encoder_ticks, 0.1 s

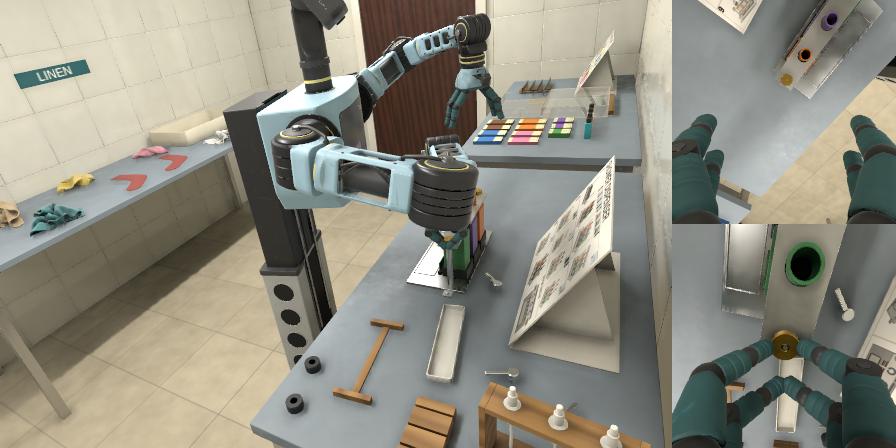R joints 84 28 -100 125 -102 83 -80, 310 -37 151, 0 0 -100, 100 -4 0, 18, tips 18 -16 131, 19 19 131, -19 5 127, -19 -5 127. L joints 121 72 -100 122 -72 102 -108, 378 279 348, 0 0 -100, -93 -36 0, 112, tips 19 66 131, 19 -67 131, -19 -66 131, -19 66 131. Torso joints 759. Base. Camera 365 -917 686, -30 84 -46, 95 25 -17
3003,2367,912,3468,892,2990,1143,18,18,-16,131,19,19,131,-19,5,127,-19,-5,127,3420,2872,915,3437,1229,3205,816,112,19,66,131,19,-67,131,-19,-66,131,-19,66,131,759,0,0,2048

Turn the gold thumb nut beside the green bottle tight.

2994,2365,920,3472,889,2998,1269,3,18,9,118,19,-19,108,-19,-19,110,-19,19,110,3419,2873,915,3437,1228,3204,815,111,19,66,131,19,-67,131,-19,-66,131,-19,65,131,759,0,0,2048
